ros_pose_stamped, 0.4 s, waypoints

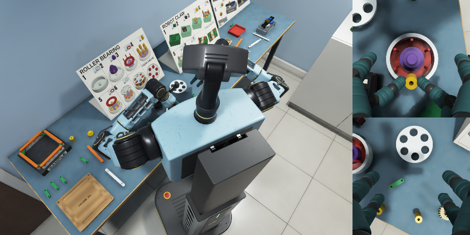R 460 -220 129, 25 32 -91, 80 -61 0, 84, tips 19 -50 131, 19 50 131, -19 49 131, -19 -49 131. L 376 -43 82, 10 -41 -91, -97 -24 0, 105, tips 19 66 131, 19 -55 133, -19 -15 130, -19 15 130. Base. Camera -254 242 1030, 49 -23 -84, -43 -90 0
right_pose: {position: {x: 0.4601, y: -0.2199, z: 0.1294}, orientation: {x: -0.876, y: -0.434, z: -0.188, w: 0.091}}
right_gripper: {position: 0.0838}
right_thumb: {thumb_x: 0.0186, thumb_y: -0.0502, thumb_z: 0.1311}
right_index: {index_x: 0.0186, index_y: 0.0498, index_z: 0.1310}
right_middle: {middle_x: -0.0186, middle_y: 0.0487, middle_z: 0.1315}
right_ring: {ring_x: -0.0186, ring_y: -0.0487, ring_z: 0.1311}
left_pose: {position: {x: 0.3763, y: -0.0427, z: 0.0815}, orientation: {x: 0.770, y: -0.601, z: 0.170, w: 0.132}}
left_gripper: {position: 0.1054}
left_thumb: {thumb_x: 0.0186, thumb_y: 0.0663, thumb_z: 0.1309}
left_index: {index_x: 0.0186, index_y: -0.0554, index_z: 0.1334}
left_middle: {middle_x: -0.0186, middle_y: -0.0146, middle_z: 0.1299}
left_ring: {ring_x: -0.0186, ring_y: 0.0152, ring_z: 0.1297}
base: {forward: 0.0000, left: 0.0000, turn_left: 0.000}

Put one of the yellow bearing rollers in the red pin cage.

right_pose: {position: {x: 0.4601, y: -0.2199, z: 0.1294}, orientation: {x: -0.876, y: -0.434, z: -0.188, w: 0.090}}
right_gripper: {position: 0.0839}
right_thumb: {thumb_x: 0.0186, thumb_y: -0.0501, thumb_z: 0.1307}
right_index: {index_x: 0.0186, index_y: 0.0501, index_z: 0.1310}
right_middle: {middle_x: -0.0186, middle_y: 0.0495, middle_z: 0.1310}
left_pose: {position: {x: 0.3762, y: -0.0420, z: 0.0696}, orientation: {x: 0.770, y: -0.601, z: 0.170, w: 0.132}}
left_gripper: {position: 0.1051}
left_index: {index_x: 0.0186, index_y: -0.0553, index_z: 0.1334}
left_middle: {middle_x: -0.0186, middle_y: -0.0012, middle_z: 0.1242}
left_ring: {ring_x: -0.0186, ring_y: 0.0019, ring_z: 0.1240}
